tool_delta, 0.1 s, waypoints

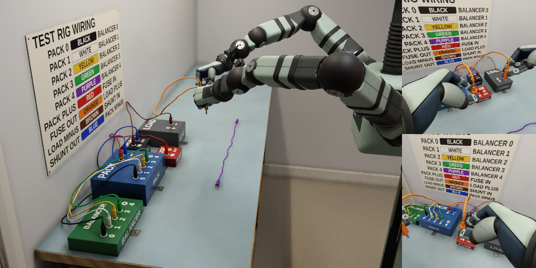R 5 411 1315, -21 71 -67, -96 -1 28, 2, tips 13 28 104, 13 48 106, 5 37 55, -8 35 49. L 20 412 1182, 8 70 71, 99 0 -11, 1, tips 13 -31 104, 13 -51 105, 5 -38 54, -8 -36 48. Base. Camera 678, 0 40 92, 100 -1 0

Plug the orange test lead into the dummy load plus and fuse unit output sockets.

R497502500500500501499t500508498i502491497m500500499r500500500 L501498503500499499499t501494498i501507498m500500501r500500500 B526473501
